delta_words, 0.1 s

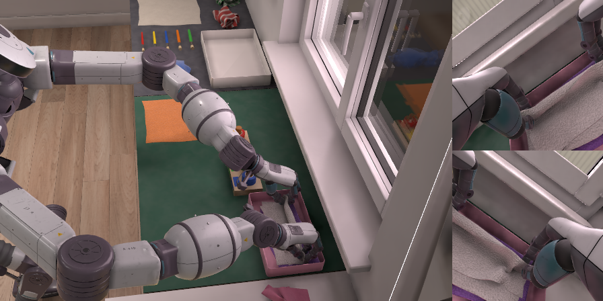R 274 1246 882, 21 98 5, 94 -22 26, 0, tips 21 51 152, 30 70 155, 5 68 154. L 239 1244 1083, 22 98 2, -97 22 -5, 0, tips 22 -50 152, 29 -69 154, 6 -66 152. Base. Camera 1287, 3 69 72, 100 -4 0

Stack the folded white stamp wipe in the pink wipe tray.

R right 1 down 1 tipaway 0t501509497i500492497m500497499 L right 1 down 2 tipaway 0 open 1t501491497i500508497m500500500 B500500500
